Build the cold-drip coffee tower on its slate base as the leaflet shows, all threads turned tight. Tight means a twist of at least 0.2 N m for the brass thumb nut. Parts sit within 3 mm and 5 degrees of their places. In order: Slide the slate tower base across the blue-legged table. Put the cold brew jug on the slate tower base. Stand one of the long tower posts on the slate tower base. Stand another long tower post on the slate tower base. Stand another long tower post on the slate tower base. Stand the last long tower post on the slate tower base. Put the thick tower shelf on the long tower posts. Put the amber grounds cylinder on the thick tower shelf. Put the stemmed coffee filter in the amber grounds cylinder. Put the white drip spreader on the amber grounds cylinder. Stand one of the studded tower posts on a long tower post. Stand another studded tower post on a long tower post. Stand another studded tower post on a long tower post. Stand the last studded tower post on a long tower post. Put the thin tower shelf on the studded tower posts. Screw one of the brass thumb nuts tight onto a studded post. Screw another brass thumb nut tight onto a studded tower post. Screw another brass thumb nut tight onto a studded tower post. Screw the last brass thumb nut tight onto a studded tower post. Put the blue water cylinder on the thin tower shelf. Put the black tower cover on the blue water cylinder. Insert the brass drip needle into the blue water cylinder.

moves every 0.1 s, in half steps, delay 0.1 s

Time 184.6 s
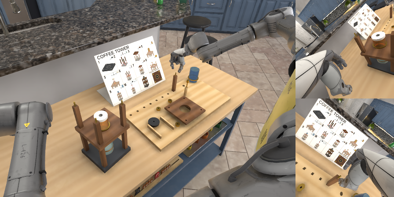C541 R543665508500600500434500575018t515527634i516575636m507547580r489543571e642582471 L412643362500600500528500404060t512487634i526411635m507411635r489456571e463596261

R504552500
R502552500t500501500i500497500
R502546498t501504500i500494500
R500536498i500494500
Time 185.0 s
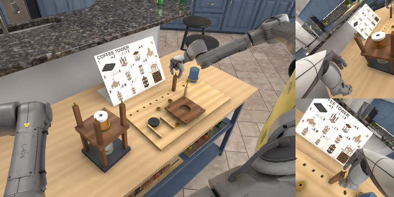C541 R543677508500600500434500575013t515529634i516571636m507547580r489543571e640589470 L412643362500600500528500404060t512487634i526411635m507411635r489456571e463596261

R502520498t501504500i501493499
Rt501503500i501493499
Rt500503500i500495500
Rt500503500i500497500
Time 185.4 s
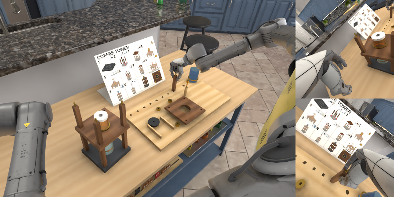C541 R543679508500600500434500575007t516532634i517565635m507547580r489543571e640592469 L412643362500600500528500404060t512487634i526411635m507411635r489456571e463596261

Rt500501500i500499500
Rt500508498i501492497m500500498r500500499
Rt501515495i503485494m500500496r500500497
Rt502520493i504481492
R500494498t501520493i503482493m500500496r500500497
